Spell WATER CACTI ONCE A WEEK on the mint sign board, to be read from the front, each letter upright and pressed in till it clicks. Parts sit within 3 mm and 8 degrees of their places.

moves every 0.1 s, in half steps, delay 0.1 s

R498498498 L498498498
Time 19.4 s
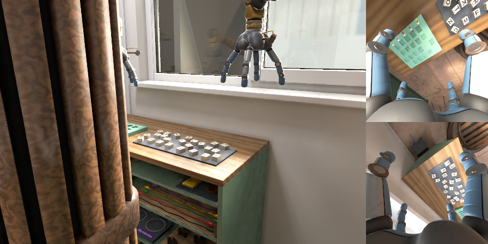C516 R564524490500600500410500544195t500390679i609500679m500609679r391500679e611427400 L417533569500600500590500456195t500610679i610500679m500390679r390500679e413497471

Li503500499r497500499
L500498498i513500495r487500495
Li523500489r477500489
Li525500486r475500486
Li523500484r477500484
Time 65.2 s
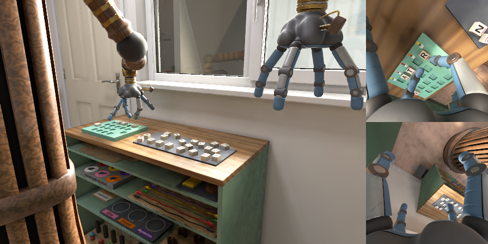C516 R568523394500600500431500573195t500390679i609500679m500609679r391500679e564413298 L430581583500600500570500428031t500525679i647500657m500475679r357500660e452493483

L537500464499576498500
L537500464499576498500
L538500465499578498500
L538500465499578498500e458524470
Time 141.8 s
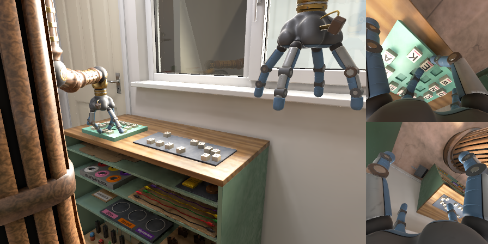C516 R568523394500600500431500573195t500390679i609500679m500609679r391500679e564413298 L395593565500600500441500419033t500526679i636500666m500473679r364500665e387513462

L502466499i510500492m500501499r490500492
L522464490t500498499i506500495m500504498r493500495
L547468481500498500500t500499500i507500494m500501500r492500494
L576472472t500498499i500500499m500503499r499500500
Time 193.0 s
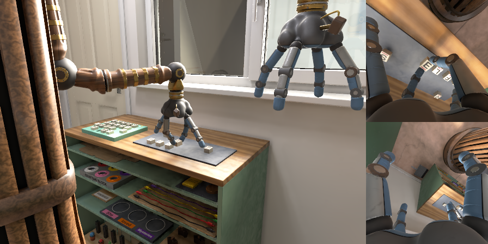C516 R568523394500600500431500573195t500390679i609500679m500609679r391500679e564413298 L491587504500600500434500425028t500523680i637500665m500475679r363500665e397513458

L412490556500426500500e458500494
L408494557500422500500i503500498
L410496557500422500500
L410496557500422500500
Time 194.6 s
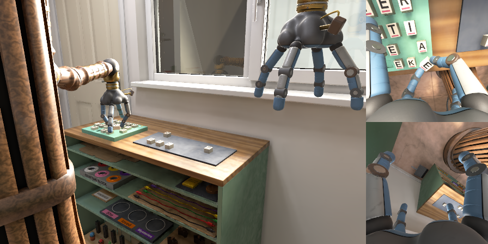C516 R568523394500600500431500573195t500390679i609500679m500609679r391500679e564413298 L413584554504600500599496511028t500523679i638500665m500475679r364500665e386513453

L411502554504424495500
L418504550504432495500
L430506543505442497500
L448508531504458500500
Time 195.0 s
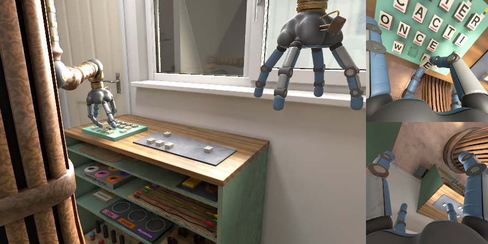C516 R568523394500600500431500573195t500390679i609500679m500609679r391500679e564413298 L394584566508600505576491564028t500523679i638500665m500475679r364500665e390513459

L468510520503472501500
L484510509
L495512503501498502500
hold
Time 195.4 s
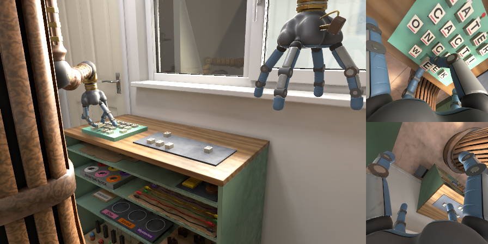C516 R568523394500600500431500573195t500390679i609500679m500609679r391500679e564413298 L386586571507599508559489580028t500523679i638500665m500475679r364500665e391513462

hold
L499500498
hold
L497502499
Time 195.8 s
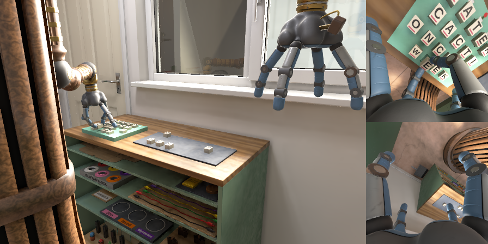C516 R568523394500600500431500573195t500390679i609500679m500609679r391500679e564413298 L386587572506599508559490580028t500523679i638500665m500475679r364500665e391513462

L498512501500498500500
L498522501
L498520501
L497512499
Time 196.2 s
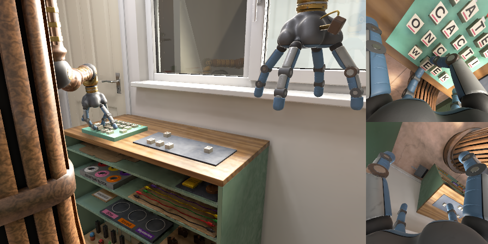C516 R568523394500600500431500573195t500390679i609500679m500609679r391500679e564413298 L386590572506599508558490581028t500523679i638500665m500475679r364500665e391513462

L497510499
L497508499
L497504499
hold
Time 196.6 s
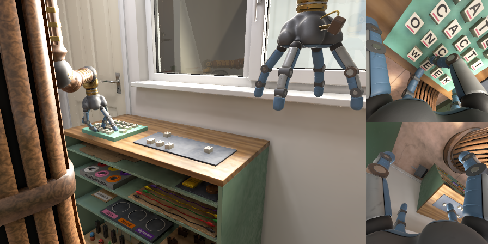C516 R568523394500600500431500573195t500390679i609500679m500609679r391500679e564413298 L386592572506599508558490581028t500523679i638500665m500475679r364500665e391513463

hold
Lt500498499i502500499m500504498
Lt500499500i501500500m500501500
Lt500501500m500499500
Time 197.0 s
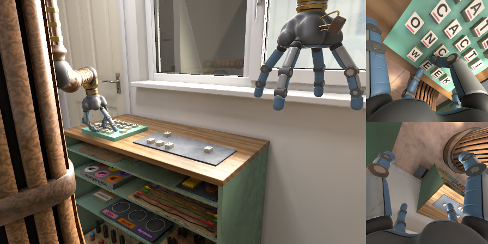C516 R568523394500600500431500573195t500390679i609500679m500609679r391500679e564413298 L386593571506599508558490581028t500523679i638500664m500475679r364500665e391513462

Lt500501500i499500501m500498500
Lt500502500m500497500
Lt500503500m500497500
Lt500504500m500495500
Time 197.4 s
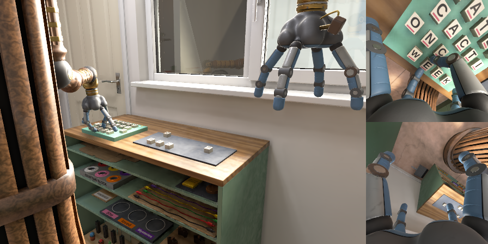C516 R568523394500600500431500573195t500390679i609500679m500609679r391500679e564413298 L386593571506599508558490581032t500525679i637500665m500473679r364500665e391513462

Lm500495500
hold
Lt500502500m500497500
L498498501498500501500t500502500
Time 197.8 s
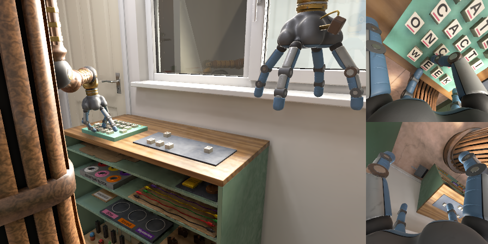C516 R568523394500600500431500573195t500390679i609500679m500609679r391500679e564413298 L386593571506599508558490581038t500527679i638500665m500469679r364500665e391513462

L499484503489500506500t500503500m500499501
L501470502483502511500t500498500i508500493m500503500r490500492
L501474502489512509500t500495500m500505500
L498488501495520503500t500495500m500506499
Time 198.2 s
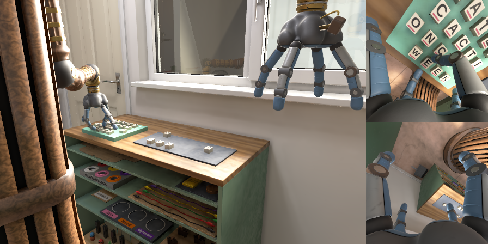C516 R568523394500600500431500573195t500390679i609500679m500609679r391500679e564413298 L386589571502600502559497581042t500529679i638500664m500468679r363500664e394513467

L498496501498522501500t500495500m500506500
L498500501500518500500t500495500m500505500
L498500501500510500500t500495500m500505500
Lt500495500i503500497m500506500
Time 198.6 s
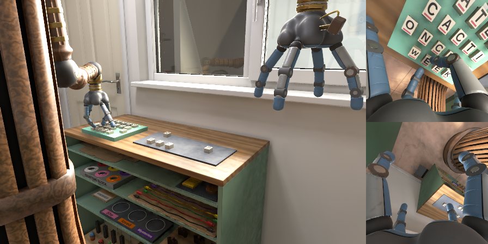C516 R568523394500600500431500573195t500390679i609500679m500609679r391500679e564413298 L386588572500600500571500571028t500522679i643500661m500475679r355500658e395513468

Lt500495500m500506500
Lt500495500m500506500
Lt500495500m500506499
Lt500495500m500506499
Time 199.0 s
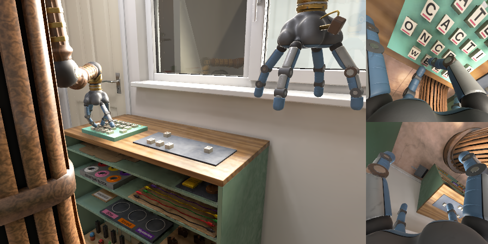C516 R568523394500600500431500573195t500390679i609500679m500609679r391500679e564413298 L386588572500600500572500570016t500516679i642500661m500481679r354500658e395513468

Lt500495500m500506500
Lt500495500m500505500
Lt500495500m500505500
Lt500496500m500506500
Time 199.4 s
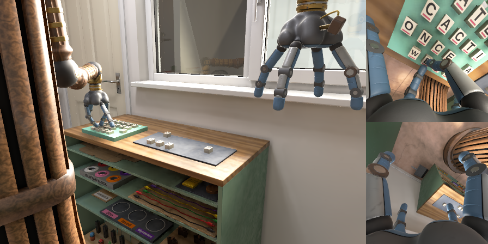C516 R568523394500600500431500573195t500390679i609500679m500609679r391500679e564413298 L386588572500600500571500570003t500510679i642500661m500487679r354500658e395513468

Lm500506500
Lt500494497i503500497m500509495r501500501
L497500499t500486492i499500500m500519488r506500505
Lt500493496i491500507m500509494r508500506
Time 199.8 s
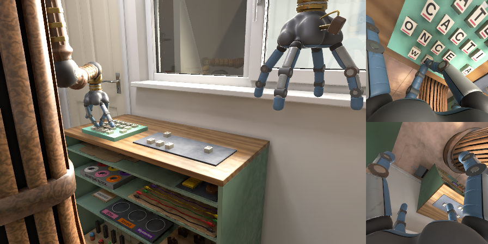C516 R568523394500600500431500573195t500390679i609500679m500609679r391500679e564413298 L386588572500600500571500570000t500508680i642500661m500491680r354500658e395513468

Lt500496498m500506497r508500506
Lt500497498i498500501m500505497r508500506
Lt500497498i504500497m500505497
L497504499t500497498m500505497r505500504
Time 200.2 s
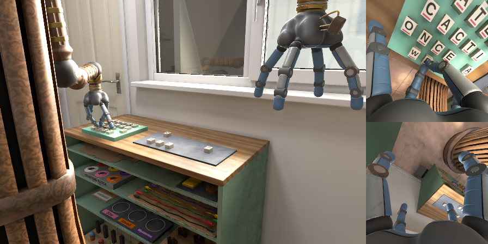C516 R568523394500600500431500573195t500390679i609500679m500609679r391500679e564413298 L386588572500600500571500570000t500507679i631500670m500491679r363500664e395513468

L497508499t500497498i507500495r504500503
L497516499
L498526501m500504497r501500501
L498520501t500497498i502500498
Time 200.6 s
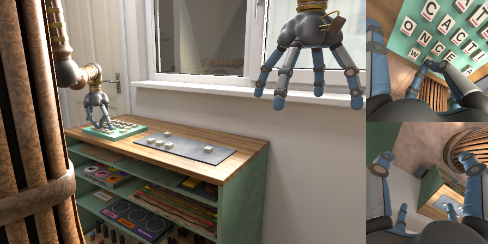C516 R568523394500600500431500573195t500390679i609500679m500609679r391500679e564413298 L386590572500600500571500570000t500507679i635500667m500491679r368500668e395513468

L497518499t500499499i502500498m500502499r498500499
Li503500497r496500497
Li506500495m500503499r495500496
Lt500498499r495500496
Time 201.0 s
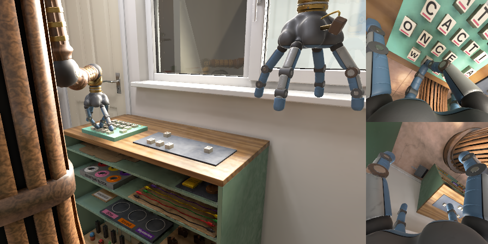C516 R569524393500600500431500573195t500390679i609500679m500609679r391500679e564413298 L386590572500600500571500570000t500507678i634500667m500491678r367500668e395513469

L497504499i507500494
L497484499
L477478513t500497499m500504499r498500499
L451486532i506500495
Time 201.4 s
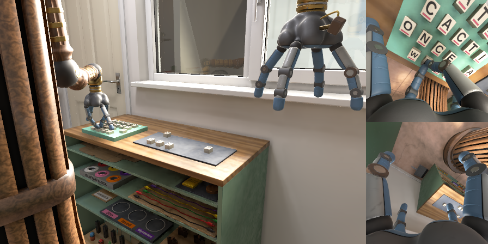C516 R568524394500600500431500573195t500390679i609500679m500609679r391500679e564413298 L386589572500600500571500570000t500507679i636500666m500491679r363500664e395513469

L451502532t500497499
L470510521t500497499
L485518510
L495524503
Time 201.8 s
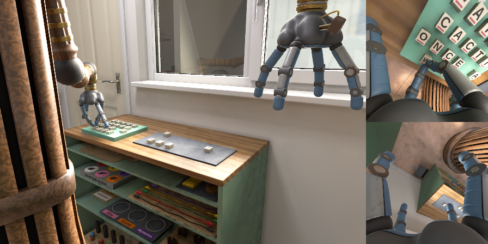C516 R568523394500600500431500573195t500390679i609500679m500609679r391500679e564413298 L378589578500600500571500570000t500507679i638500664m500491680r361500663e397512476

L498520501
hold
hold
hold
